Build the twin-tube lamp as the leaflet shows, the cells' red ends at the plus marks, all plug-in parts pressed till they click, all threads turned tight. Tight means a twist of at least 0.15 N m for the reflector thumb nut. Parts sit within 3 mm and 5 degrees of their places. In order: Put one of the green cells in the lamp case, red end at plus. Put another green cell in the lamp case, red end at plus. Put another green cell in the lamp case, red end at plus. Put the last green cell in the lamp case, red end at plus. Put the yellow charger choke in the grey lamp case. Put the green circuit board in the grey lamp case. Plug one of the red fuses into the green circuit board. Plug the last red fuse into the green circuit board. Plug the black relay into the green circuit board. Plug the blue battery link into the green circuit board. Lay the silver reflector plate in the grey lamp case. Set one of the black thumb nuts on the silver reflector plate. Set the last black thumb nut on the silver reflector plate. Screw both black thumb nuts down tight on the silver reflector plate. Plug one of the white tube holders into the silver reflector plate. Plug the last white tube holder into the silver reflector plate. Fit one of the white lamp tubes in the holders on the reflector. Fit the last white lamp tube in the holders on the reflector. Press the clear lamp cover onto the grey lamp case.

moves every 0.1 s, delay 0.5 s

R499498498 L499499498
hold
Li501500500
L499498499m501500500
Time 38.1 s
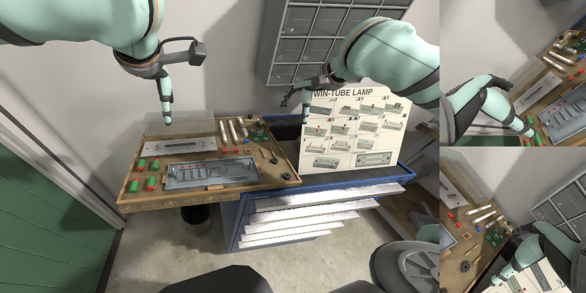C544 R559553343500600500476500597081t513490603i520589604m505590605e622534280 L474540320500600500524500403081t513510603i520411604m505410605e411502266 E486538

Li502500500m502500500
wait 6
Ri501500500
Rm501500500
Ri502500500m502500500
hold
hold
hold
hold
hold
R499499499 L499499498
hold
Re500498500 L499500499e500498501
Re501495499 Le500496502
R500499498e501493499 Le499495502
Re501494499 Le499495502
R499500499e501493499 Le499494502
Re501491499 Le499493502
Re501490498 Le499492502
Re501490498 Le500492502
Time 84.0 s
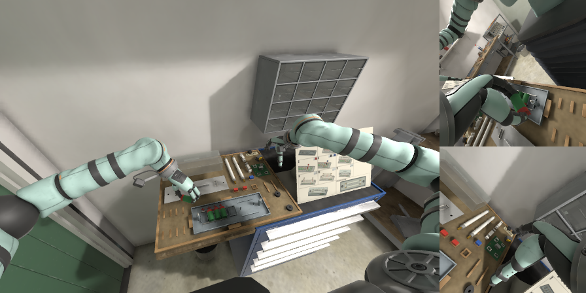C539 R556597355500600500476500597081t513490603i520589604m505590605e621556287 L475612318500600502409499542037t513487604i520437605m505437605e402568280 E486538

L512518497501528502500
L511531497502523502500
L508538497502515502500
L505539497501507501500
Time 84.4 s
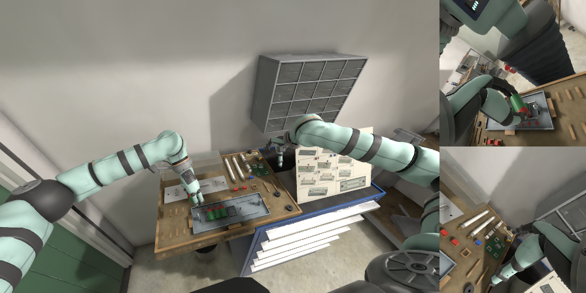C539 R556597355500600500476500597081t513490603i520589604m505590605e621556287 L481612317499600504441496581037t513487604i520437605m505437605e416566287 E486538

L502532498501503501500
L501522498501502500500
L500512498
L499505498
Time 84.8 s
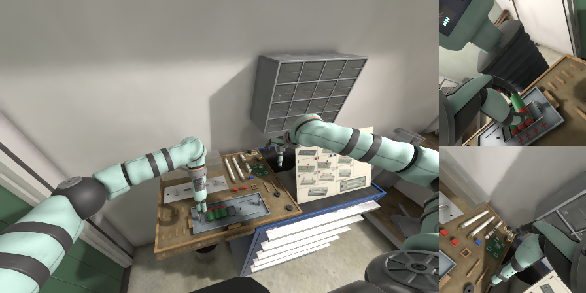C539 R556597355500600500476500597081t513490603i520589604m505590605e621556287 L486625317499600506472494596037t513487604i520437605m505437605e429571290 E486538

hold
hold
hold
hold
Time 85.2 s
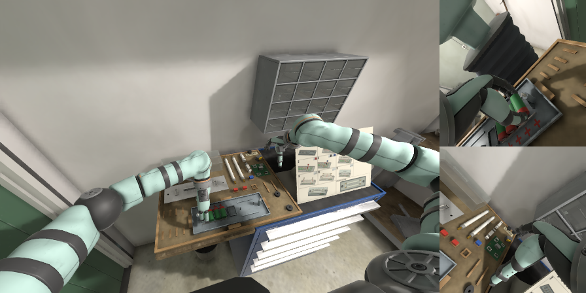C539 R556597355500600500476500597081t513490603i520589604m505590605e621556287 L487636316499600506476494597037t513487604i520437605m505437605e434578288 E486538

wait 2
L499499498
L499500497501499501500
L499500497
L499499497500500500500
L499501498
L499504499
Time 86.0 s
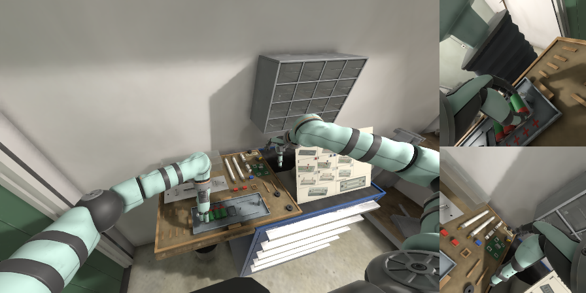C539 R556597355500600500476500597081t513490603i520589604m505590605e621556287 L487637316499600506476493597037t513487604i520437605m505437605e433579288 E486538

L500505499
L500505498
L499503498
hold
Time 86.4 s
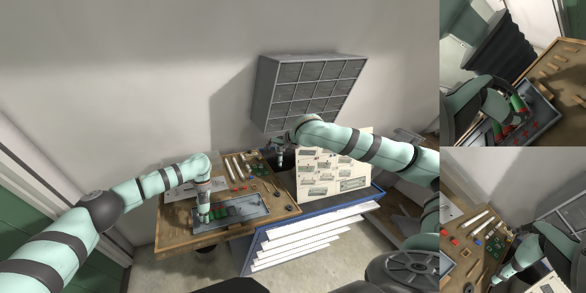C539 R556597355500600500476500597081t513490603i520589604m505590605e621556287 L487637316498600507475493597037t513487604i520437605m505437605e433579288 E486538

L499499499
hold
hold
Lt500492499i500504499m500504499
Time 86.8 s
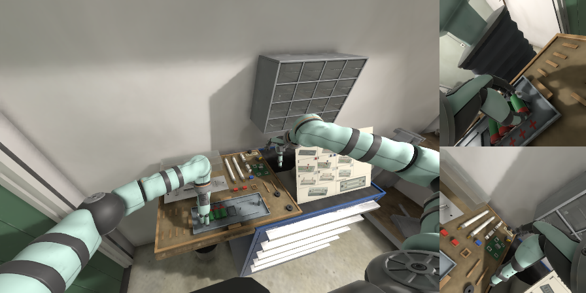C539 R556597355500600500476500597081t513490603i520589604m505590605e621556287 L487640316498600507475493597037t513487604i520437605m505437605e434581287 E486538

Lt500501500i500501500m500501500
Li500499500m500499500
Lt500501500i500498500m500498500
Lt500501500i500497500m500497500
Lt500502500i500497500m500497500
Lt500505500i500494500m500493500
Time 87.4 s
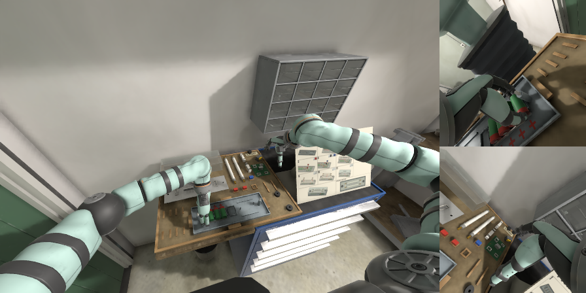C539 R556597355500600500476500597081t513490603i520589604m505590605e621556287 L487640316498600507475493597039t513488604i520436605m506437605e434581287 E486538

Lt500504500m500493500
Lt500502500m500496500
hold
hold
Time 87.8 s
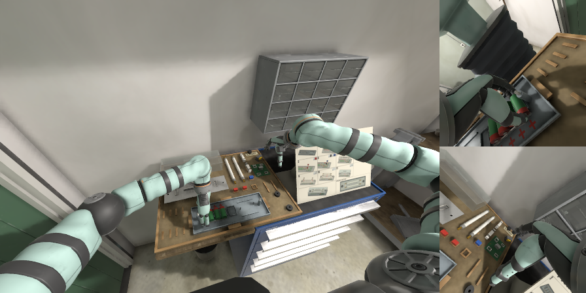C539 R556597355500600500476500597081t513490603i520589604m505590605e621556287 L487640316498600507475493597043t513490604i520434605m506434605e434581287 E486538

hold
L499497498
L499495498
L499491499
L499486499
L499487499
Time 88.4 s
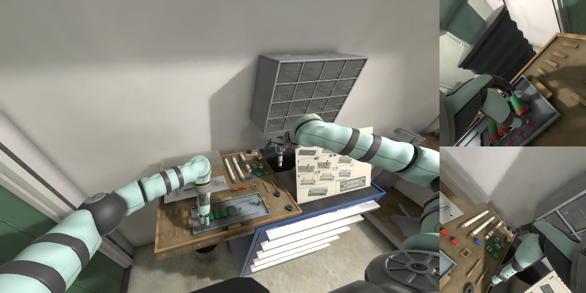C539 R556597355500600500476500597081t513490603i520589604m505590605e621556287 L487640316498600507475493597052t512493604i520429605m506428605e434581287 E486538

L499493498
hold
hold
L500498499
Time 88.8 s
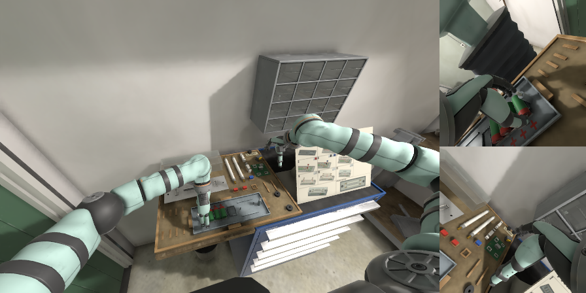C539 R556597355500600500476500597081t513490603i520589604m505590605e621556287 L487638316498600507475493597052t512493604i520429605m506428605e433579288 E486538

R500506508502506501500t500505501i500492501m500494500 L490491500500495500500t500494500i500505500m500505501
R502519524507518503500t500511501i500486501m500489500 L473479502499486499500
R502528535510526505500t500512501i500487501m500488500 L460475503499477498500i500505500m500505500
R502530537511529507500t500512500i500496500m500488500 L453479504499471497500t500496500i500505500m500505500
R502530536511531509500t500504500i500496500m500495500 L449482504498469497500t500499500i500501500m500501500
